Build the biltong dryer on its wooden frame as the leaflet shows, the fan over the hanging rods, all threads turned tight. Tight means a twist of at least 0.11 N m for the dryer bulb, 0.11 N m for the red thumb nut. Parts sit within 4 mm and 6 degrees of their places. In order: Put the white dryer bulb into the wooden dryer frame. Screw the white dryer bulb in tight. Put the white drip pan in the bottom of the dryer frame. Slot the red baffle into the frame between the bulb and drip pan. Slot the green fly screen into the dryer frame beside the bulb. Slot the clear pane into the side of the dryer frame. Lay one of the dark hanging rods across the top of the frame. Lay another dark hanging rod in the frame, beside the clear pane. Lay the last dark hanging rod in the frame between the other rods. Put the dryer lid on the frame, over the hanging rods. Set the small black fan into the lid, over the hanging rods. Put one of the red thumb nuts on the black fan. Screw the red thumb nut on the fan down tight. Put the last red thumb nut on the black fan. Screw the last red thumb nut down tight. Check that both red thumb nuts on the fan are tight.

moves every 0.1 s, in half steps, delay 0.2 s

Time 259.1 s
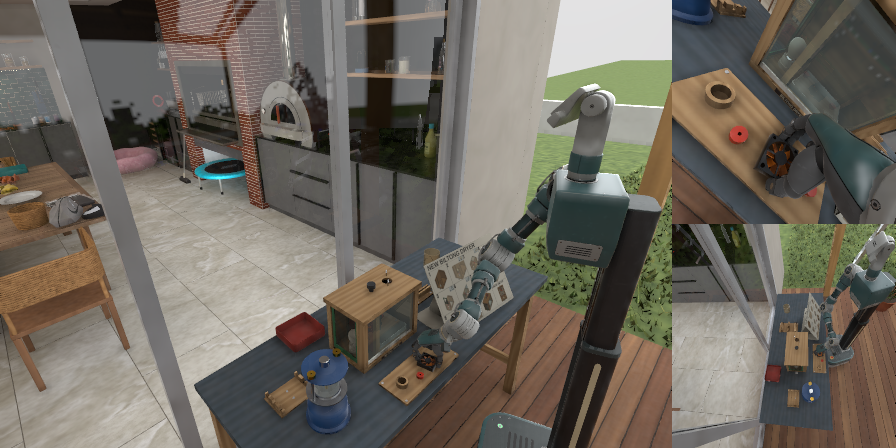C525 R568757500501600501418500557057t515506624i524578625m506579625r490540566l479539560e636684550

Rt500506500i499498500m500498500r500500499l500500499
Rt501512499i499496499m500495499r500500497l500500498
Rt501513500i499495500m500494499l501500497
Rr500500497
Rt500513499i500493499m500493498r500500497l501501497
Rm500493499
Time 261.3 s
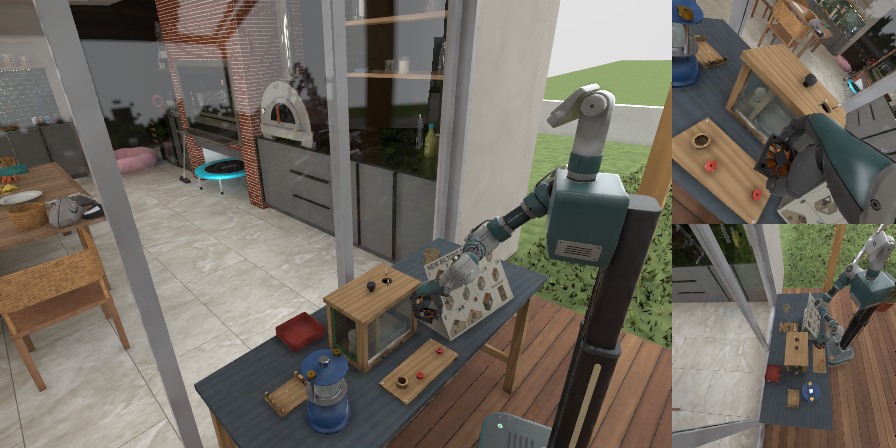C525 R562701507501600501419500559054t515508624i524578625m506578625r490543556l478542551e624672562

R438446576500508500500e480460535
R436454582500508500500
R440466589501508502500
R444478593501510502500
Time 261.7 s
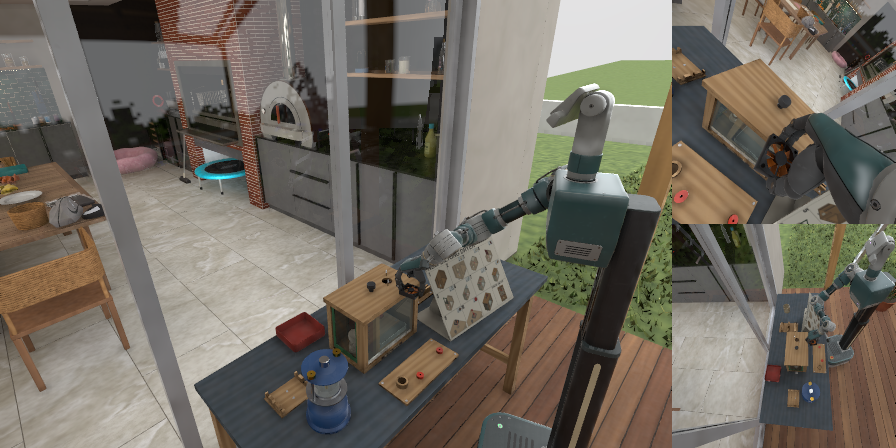C525 R548691524501600500423501563054t515508624i524578625m506578625r490543556l478542551e620664569

R454494595499510503500
R461508591499510503500t502513499
R474516573501512502500
R482514549501512502500
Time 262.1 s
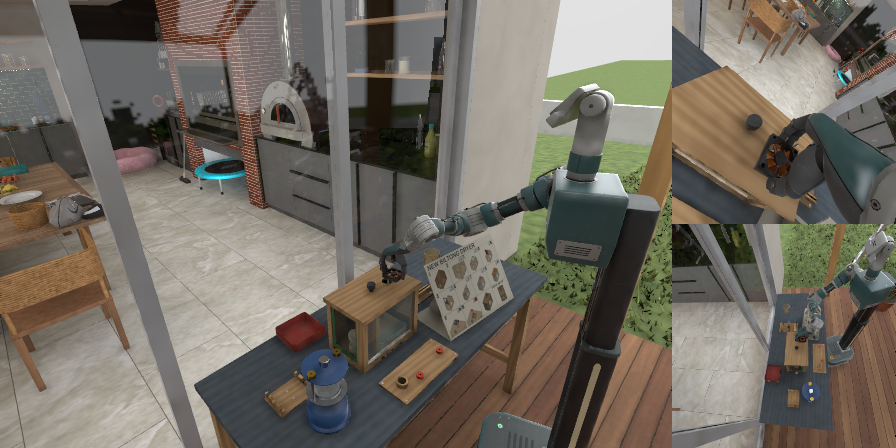C525 R540690541501600500427501568054t515508624i524578625m506578625r490543556l478542551e621660576

R492508524e502494508
Re498494505
hold
R502500495500500500500
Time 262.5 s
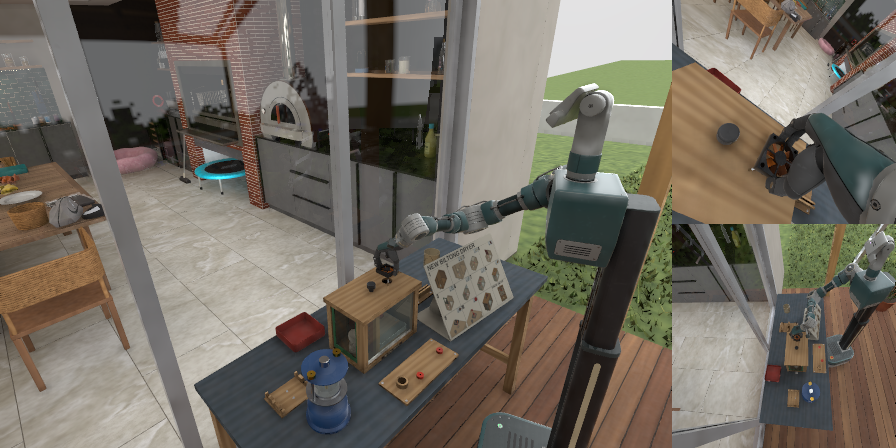C525 R537692548500600500430500572054t516508624i524578625m506578625r490543556l478542551e622659578

hold
Rt500513499
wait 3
R500500496
hold
hold
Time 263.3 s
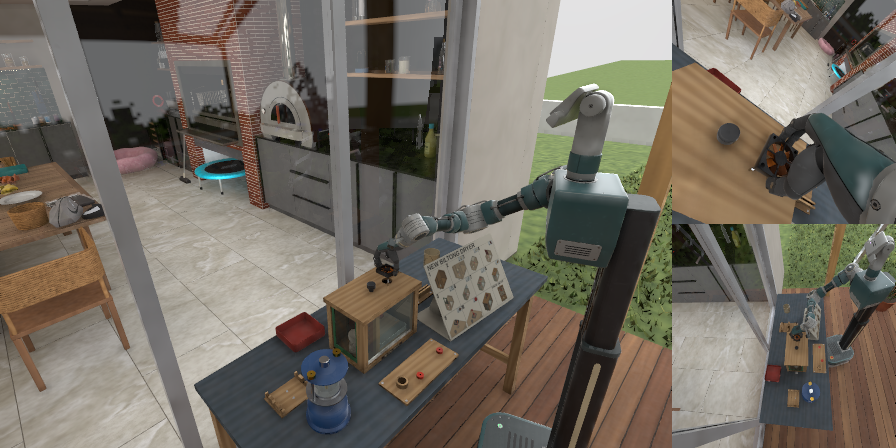C525 R537692547500600500430500572054t516508624i524578625m506578625r490543556l478542551e622660578

hold
R503500496
R504502498503500496500
R502506499
R501508497
R501510497t499513500m500493498
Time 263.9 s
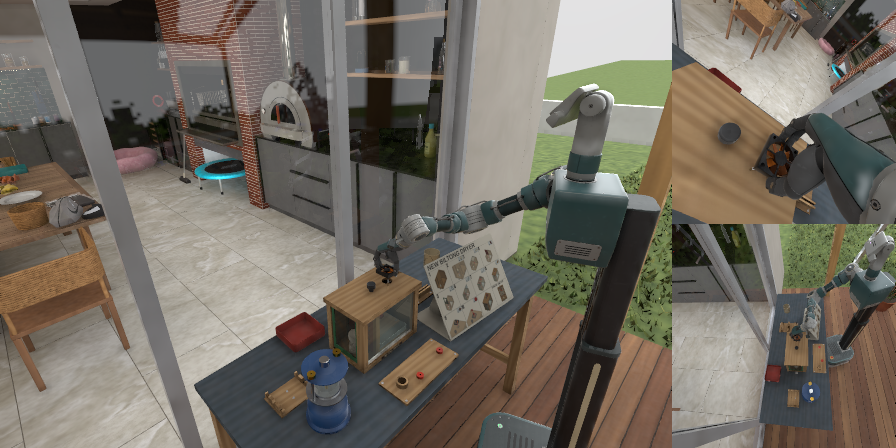C525 R537693548502600501430501572054t516508624i524578625m506578625r490543556l478542551e621659578

R501508497
R501506497
R501504497
R501504497
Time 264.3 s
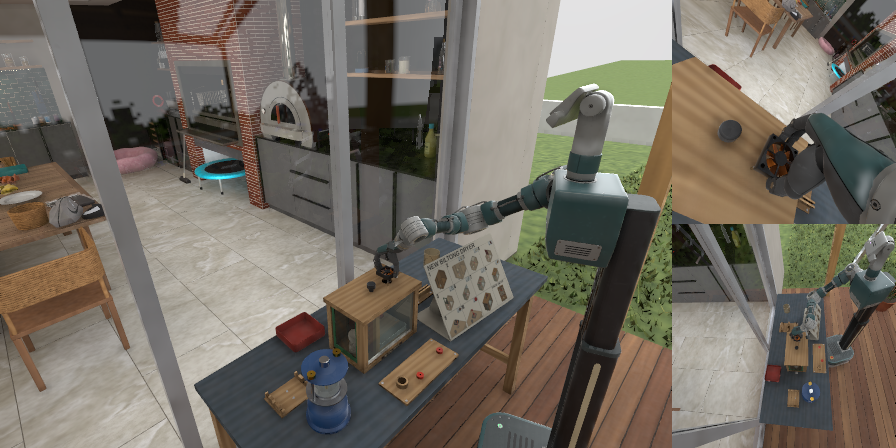C525 R537695548502600501430501572054t515508625i524577625m507577625r490543556l478542551e622660577

R501508497
R503510496
R503510496
R503508496
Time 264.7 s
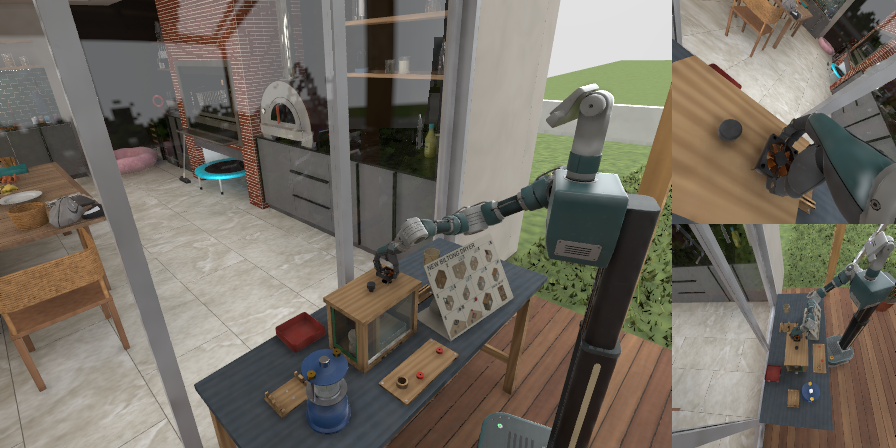C525 R537697548502600501430501572054t515508625i524577625m507578625r490543556l478542551e622661577

R501510497
R501510497
R501508497
R501498497t501513499m499493498
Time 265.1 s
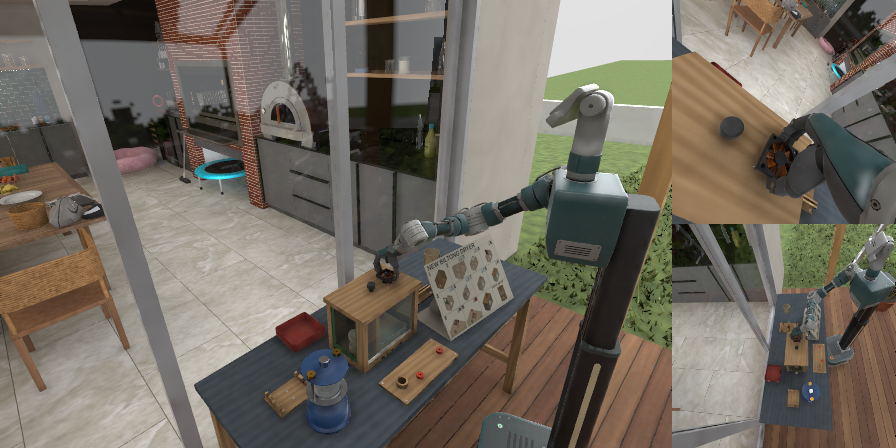C525 R537698548502600501430501572054t515508625i524577625m507578625r490543556l478542551e623662577

hold
hold
hold
hold
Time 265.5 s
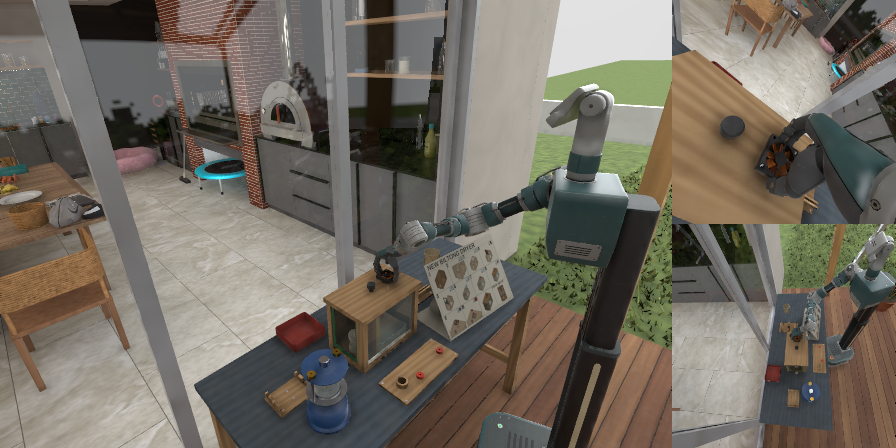C525 R537698548502600501430501572054t515508624i524577625m506577625r490543556l478542551e623662577

hold
R503500496
R504502498502500499500
R504506498
R501508497
R501510497
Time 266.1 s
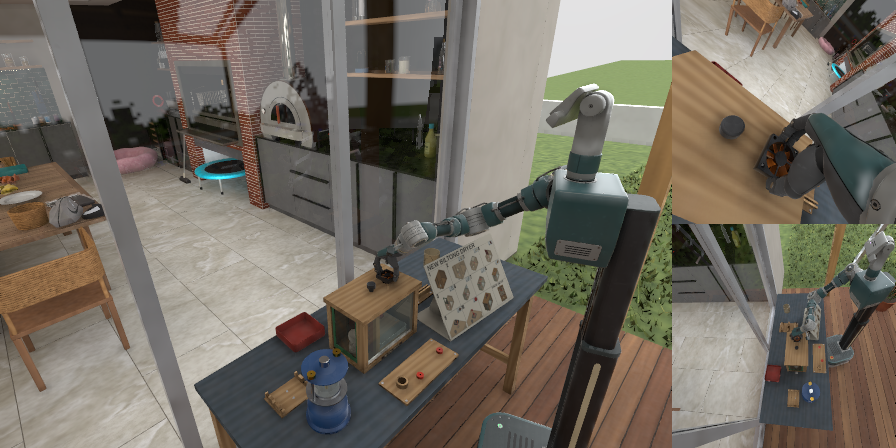C525 R538699548502600502430500572054t515508624i524578625m506577625r490543556l478542551e623662577

R501508497
R501506497
R501506497
R501506497
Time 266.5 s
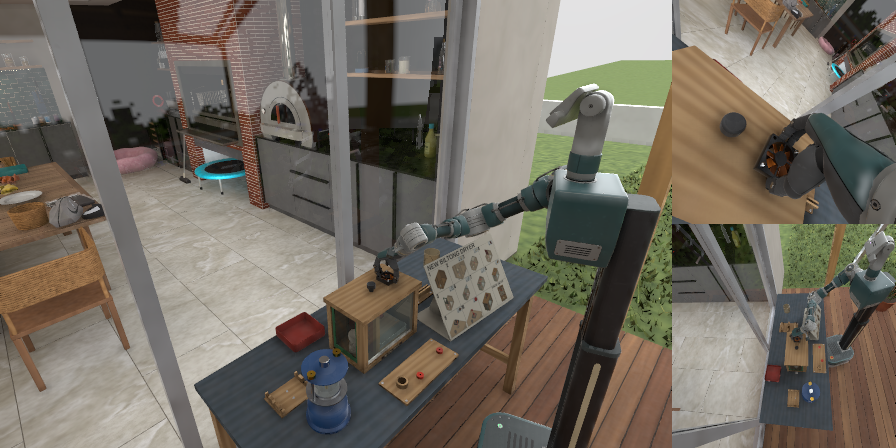C525 R538701548502600502430501572054t515508624i524577625m506577625r490543556l478542551e623662576

hold
hold
Rt500508500i500497500m500496499
Rt500501500i500499500m500499500
R503498496t500499500i500501500m500501500
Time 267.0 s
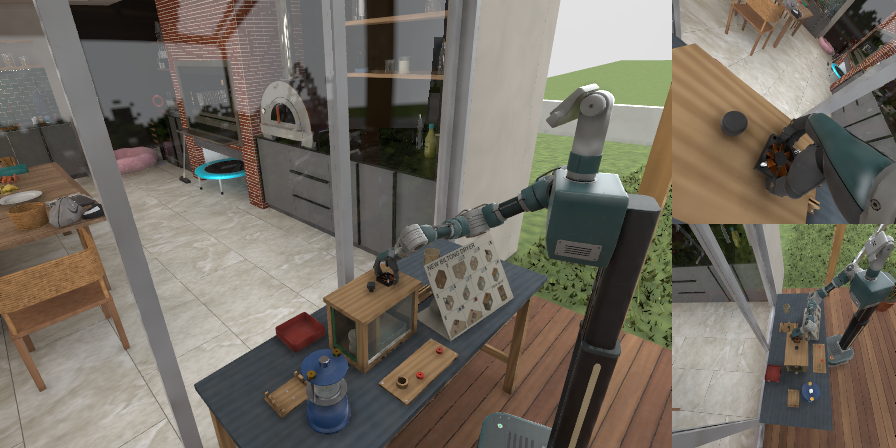C525 R538701548502600502430500572057t515507624i524578625m506578625r490543556l478542551e623663576

Rt500499500i500502500m500502500
Rt500498500i500502500m500502500
Rt500497500i500503500m500502500
Rt500494500i500509500m500509500r500498502l500499502
Rt500497500m500509500r500499504l500499503
Rt500501500r500498507l501498506
Rl501499503
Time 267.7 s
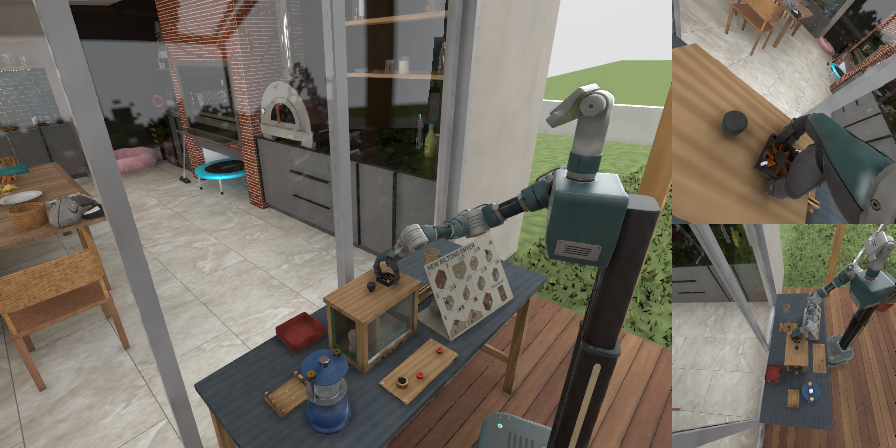C525 R538701548502600502430500572068t515502624i524585625m506585625r490542557l478542552e623663576

Rr500500504l501498504
Rr500500502l501499503
Rr500500502
Rl500500502
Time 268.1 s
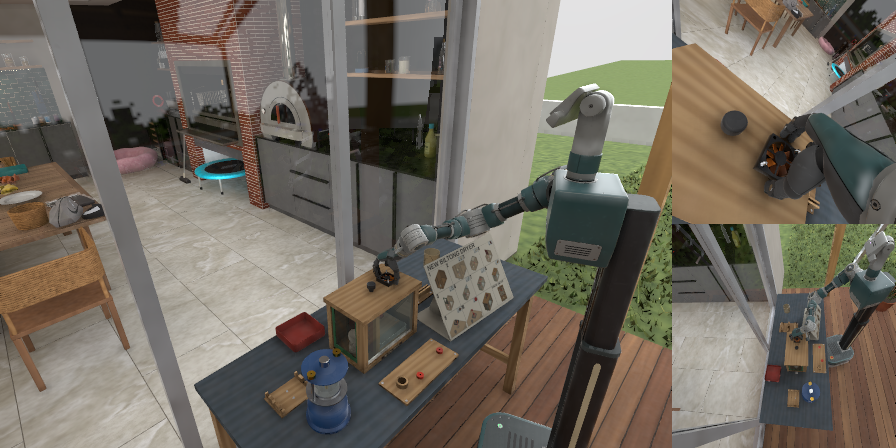C525 R538701548502600502430500572070t515504624i524588625m506589625r490541563l479539557e623663576

R501496497r500500502
R501482497r500499501
R499466498
R499458498
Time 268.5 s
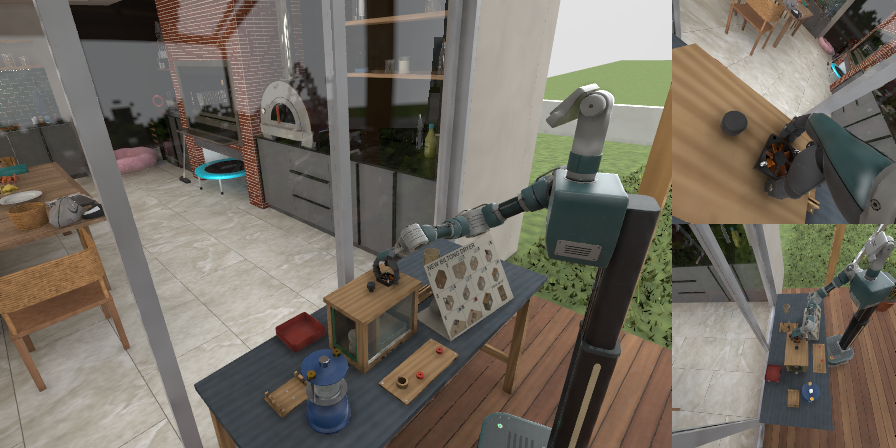C525 R538699548502600502430500572070t515504624i524589625m506589625r490540566l479539559e623662576

R501462497
R503478496
R501490497
hold
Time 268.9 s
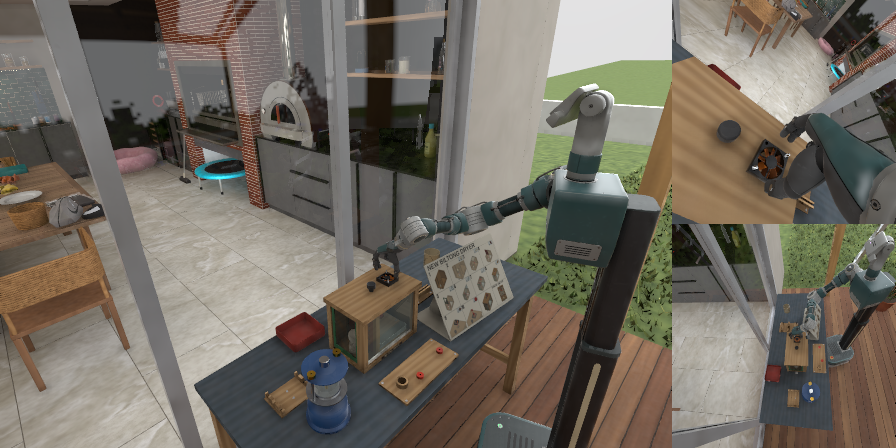C525 R537693548502600502430500572070t515504624i524589625m506589625r490540566l479539559e621660577

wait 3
Ri499502500
Rt499496500i497506501m499489498
Rt500490500i495511500m499466482
Rt500486499i494512499m500459463
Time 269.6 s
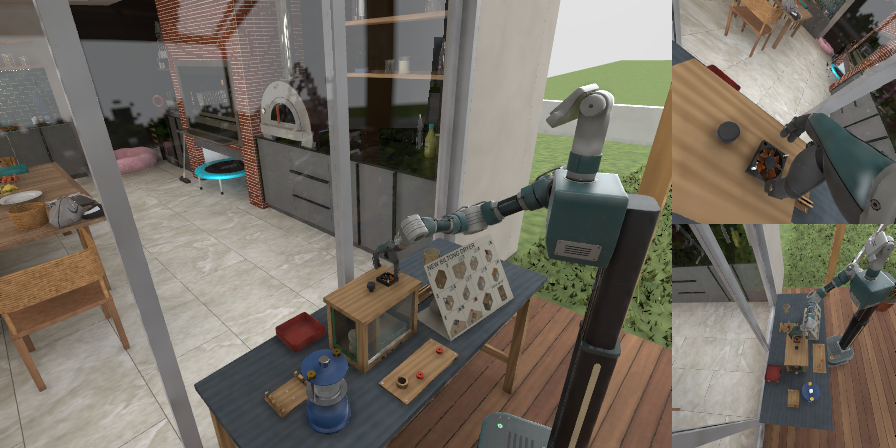C525 R537693548502600502430500572070t515504624i524590625m506589625r490540566l479539559e621660577

Rt500488499i494510498m501469458
Rm501487471
hold
Rm500499494
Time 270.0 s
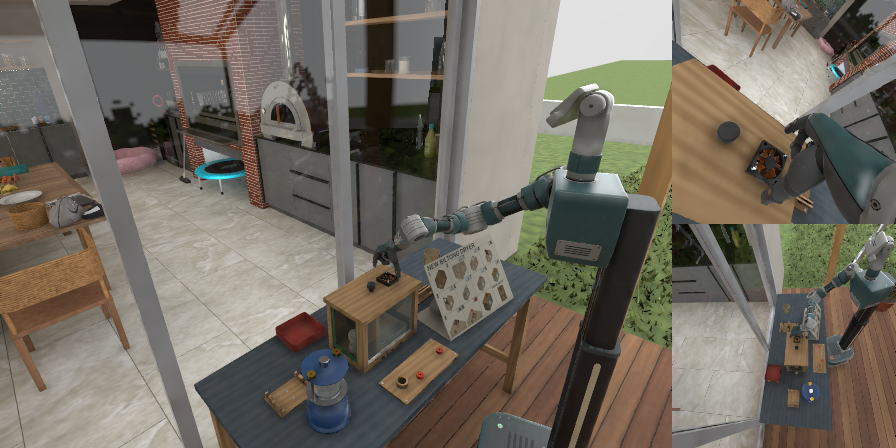C525 R537693548502600502430500572071t515489623i516604624m506545585r490540566l479539559e621660577

Rm500500496
hold
hold
hold
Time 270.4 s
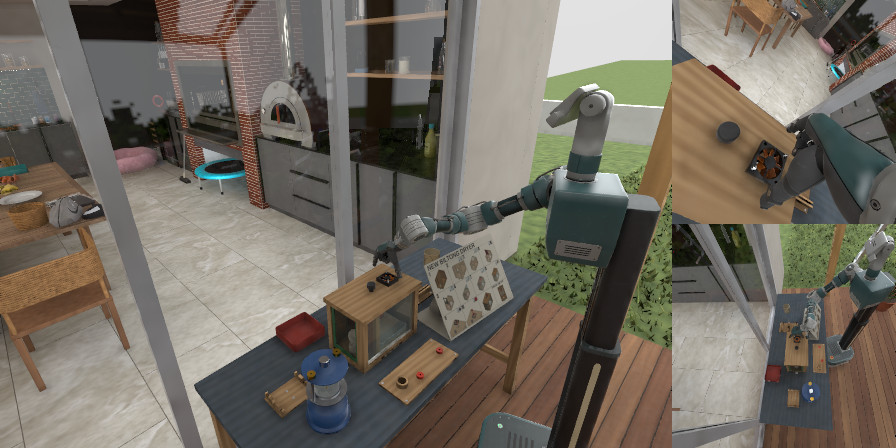C525 R537693548502600502430500572071t515488623i515605624m506543575r490540566l479539559e621660577

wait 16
R515492486500492500500t500509501i500490501
R533486472500482500500t500515501i500484501
R558484455500472500500t500515501i500485501e524508526
R576488442500468500500t500512500i500487500e529512526
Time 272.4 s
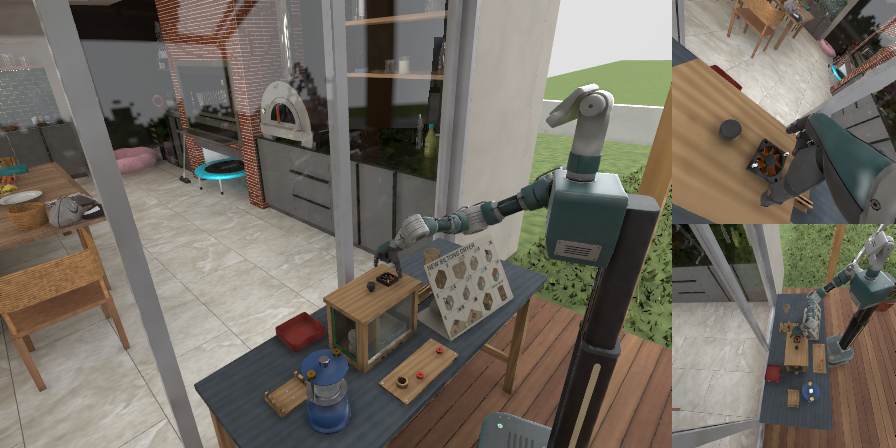C525 R540692545502600502426501568058t515496624i515595625m506543575r490540566l479539559e623661578

R586494432500466500500t500512500i500486500e531518522
R589502428500464500500t500513500i500488500e532524515
R587518429499464498500t500512500i500495500e535526511
R581534430499464498500i500495500e536528509
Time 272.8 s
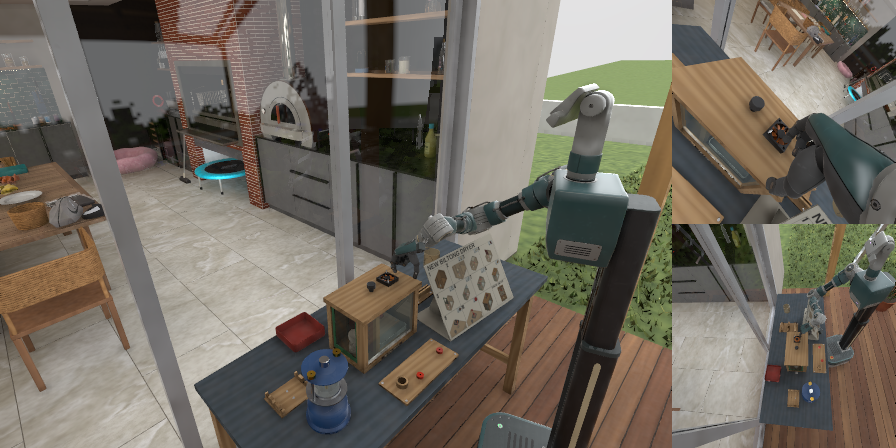C525 R556690533501600502413500549033t515512624i515578625m506543575r490540566l479539559e629664583

R573554436499464498500t500502500e538528508
R566568440499464498500t500502500e541530506
R554582448499468498500t500503500i500496500m500500499e543530505
R545592455497474499500t500501500i500499500m500501500e542528503
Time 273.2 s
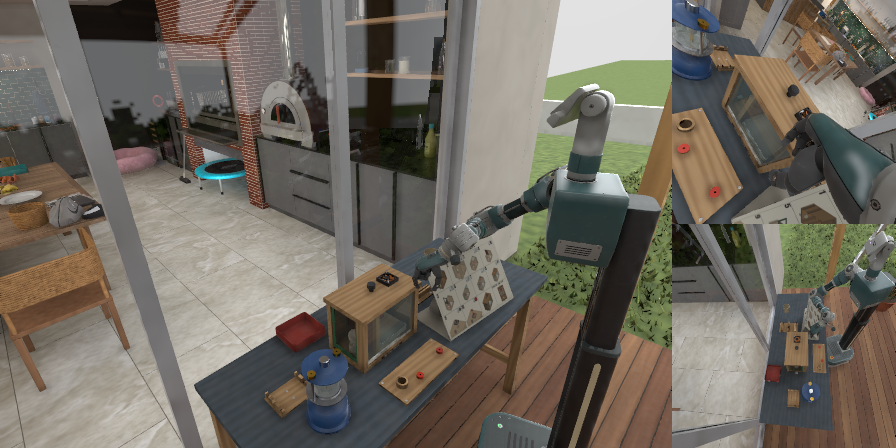C525 R573702519501600502402501522024t515519625i515574625m506543574r490540566l479539559e637670584

R534600465497480499500t500503499i500497499e540528500
R528606475500484500500t500499500i500501500e538526496
R520608481500488500500t500499500e535526494
R512610487500490500500e529524490
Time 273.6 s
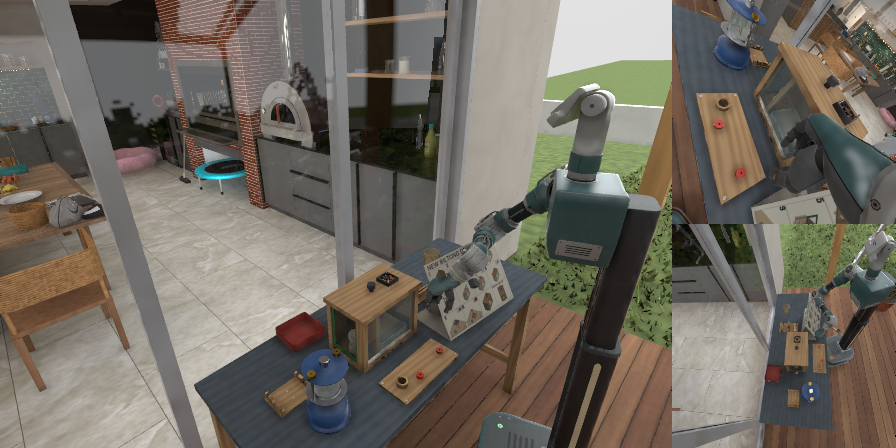C525 R580723513501600501400501508022t515521624i516572625m506544574r490540566l479539559e645676584

R505606493e524522486
R503598496i499500500e520520483
R501580497e514516484
R501560497
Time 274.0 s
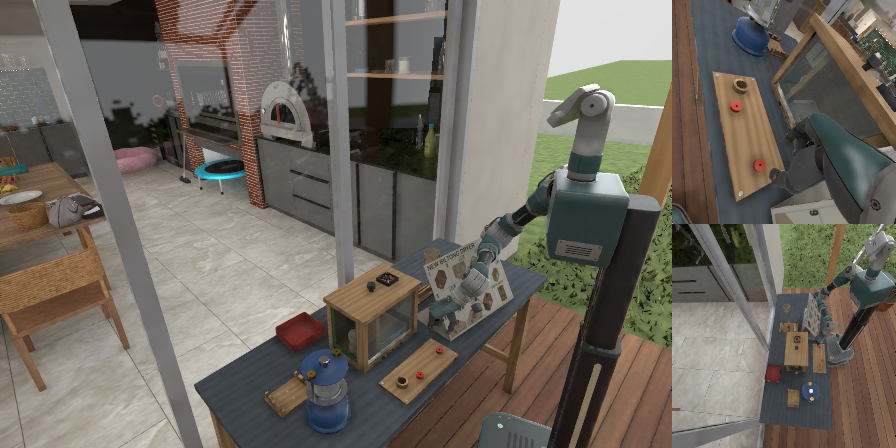C525 R581744512502600501400502505023t515520624i515573625m506544574r490540566l479539559e650680581

R501532497
hold
hold
R501498497500498500500
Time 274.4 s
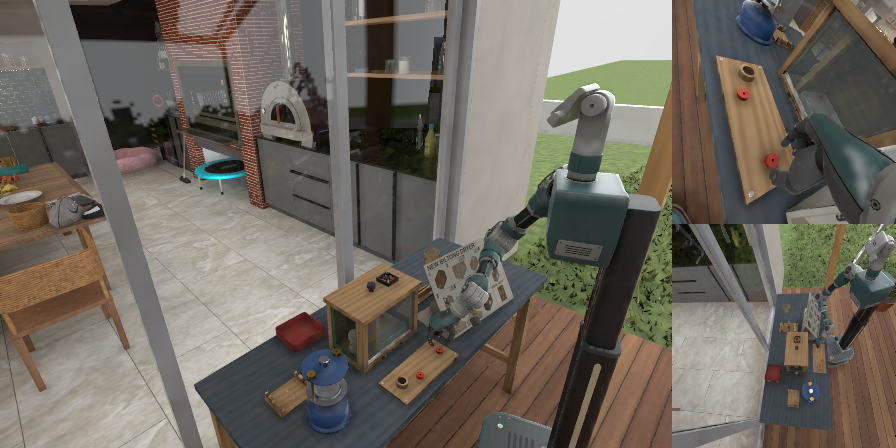C525 R581750512502600501400502505023t515520624i515573625m506544574r490540566l479539559e651682578

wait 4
R499500498
R497500499
hold
hold
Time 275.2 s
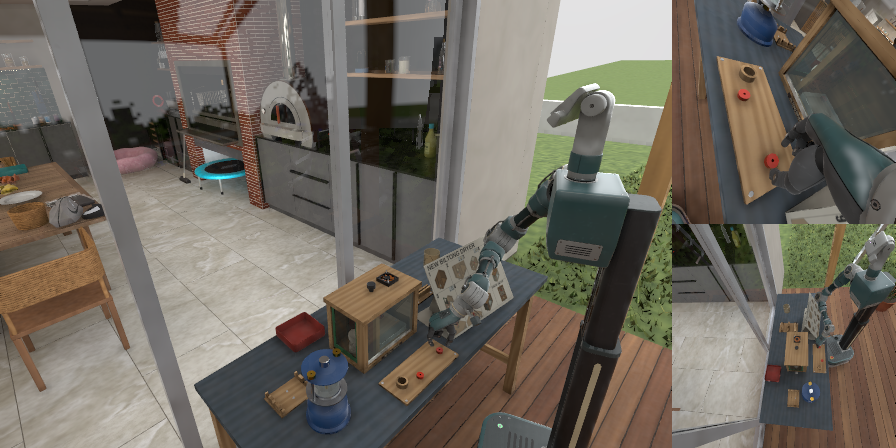C525 R581750512502600501400502504023t515520624i515573625m506544574r490540566l479539559e651682579

hold
R504514498
R506530499501500502500
R505538497
R503534496
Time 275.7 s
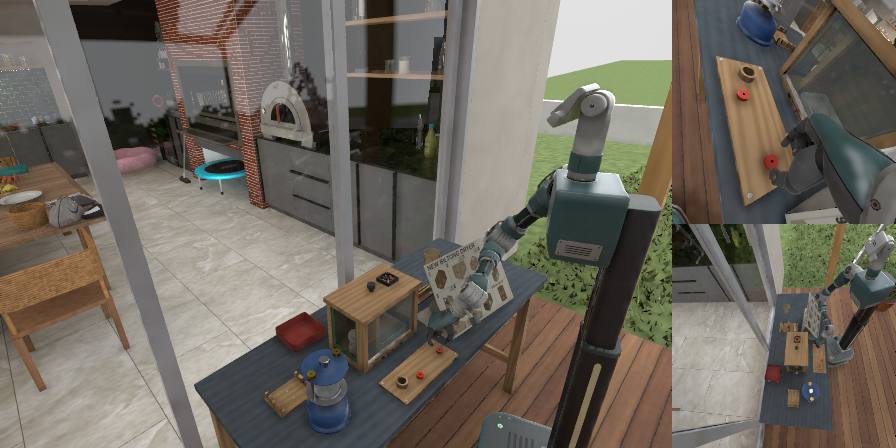C525 R581752512501600501400501504023t515520624i515573625m506544574r490540566l479539559e651683578

R499520498
hold
hold
Rt500503500i500498500
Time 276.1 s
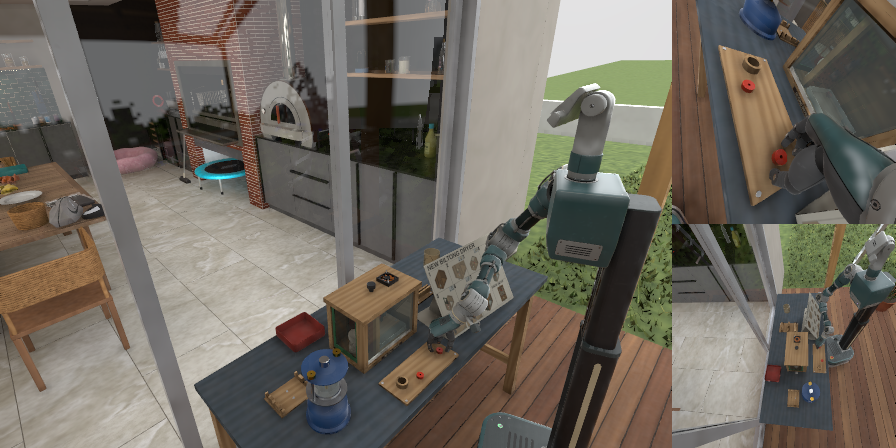C525 R581757512501600501400501504023t515520624i515573625m506544574r490540566l479539559e652684576

Rt500505500i500495500
Rt500505500
Rt500504500i500495500
Rt500504500i500495500
Rt500504500i500495500
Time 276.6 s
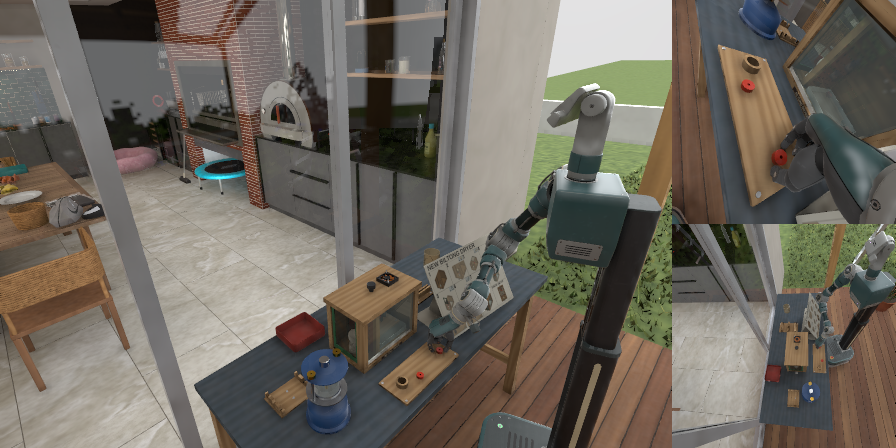C525 R581757512501600501400501504015t515526624i515568625m506544574r490540566l479539559e652684576

Rt500504500i500495500
Rt500504500i500495500
Rt500501500i500498500
Rt500505498i501494498m500500498r500500499l500500499
